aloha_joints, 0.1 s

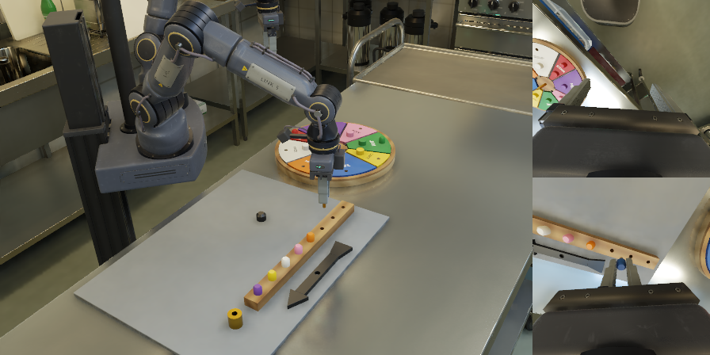R joints 49 29 14 79 -26 62 -6, 415 -550 953, 0 0 -100, 37 93 0, 17. L joints -28 19 -5 100 -18 70 30, 413 113 1078, 0 0 -100, 0 100 0, 110. Torso joints 538. Base. Camera 147 -1597 1666, 11 85 -52, 98 -17 -6
[-0.491, 0.333, -0.094, 1.737, -0.310, 1.230, 0.528, 1.00, 0.858, 0.511, 0.244, 1.374, -0.448, 1.084, -0.107, 0.15, 0.538, 0.000, 0.000, 0.000]

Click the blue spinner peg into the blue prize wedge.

[-0.491, 0.334, -0.094, 1.736, -0.309, 1.230, 0.528, 1.00, 0.744, 0.492, 0.245, 1.412, -0.466, 1.106, 0.018, 0.00, 0.538, 0.000, 0.000, 0.001]
